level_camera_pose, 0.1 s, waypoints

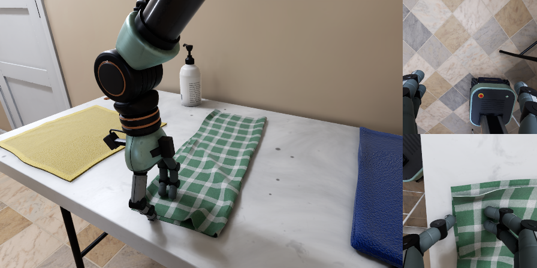R -81 322 350, 9 100 -2, 35 -1 94, 41, tips 0 -30 144, 12 29 145, -12 28 146. L -826 287 529, 0 100 0, 97 0 25, 126, tips 0 75 145, 12 -74 147, -12 -74 147. Camera 1078, -1 47 88, 100 2 0
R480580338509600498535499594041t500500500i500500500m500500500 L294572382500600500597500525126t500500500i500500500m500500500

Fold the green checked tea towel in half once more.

R481581339510600499535498594022t500511498i500491499m500493498 L294572383500600500597500525126
